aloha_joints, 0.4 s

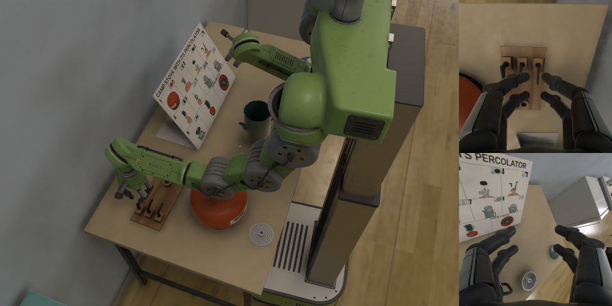R joints -1 -66 77 103 -8 -112 138, 354 -368 328, 26 -70 -67, -43 -70 57, 63, tips 18 -39 147, 18 40 147, -18 39 146, -18 -39 146. L joints -2 22 13 63 41 -120 -144, 577 179 111, 1 0 -100, 99 -11 1, 18, tips 18 17 147, 18 -17 147, -18 -17 147, -18 17 147. Torso joints 749. Base. Camera 59 766 1382, 17 -54 -83, -97 -26 -3
[-0.035, 0.377, 0.226, 1.097, 0.713, -2.087, -2.512, 0.14, 0.018, 0.017, 0.147, 0.018, -0.017, 0.147, -0.018, -0.017, 0.147, -0.018, 0.017, 0.147, -0.022, -1.161, 1.343, 1.793, -0.140, -1.961, 2.404, 0.50, 0.018, -0.039, 0.147, 0.018, 0.040, 0.147, -0.018, 0.039, 0.146, -0.018, -0.039, 0.146, 0.749, 0.000, 0.000, 0.000]

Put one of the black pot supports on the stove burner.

[-0.036, 0.451, 0.126, 0.989, 0.607, -1.892, -2.628, 0.13, 0.018, 0.016, 0.147, 0.018, -0.016, 0.147, -0.018, -0.016, 0.147, -0.018, 0.016, 0.147, -0.022, -1.161, 1.343, 1.794, -0.141, -1.960, 2.404, 0.50, 0.018, -0.039, 0.147, 0.018, 0.039, 0.146, -0.018, 0.040, 0.146, -0.018, -0.039, 0.146, 0.749, 0.000, 0.000, 0.000]
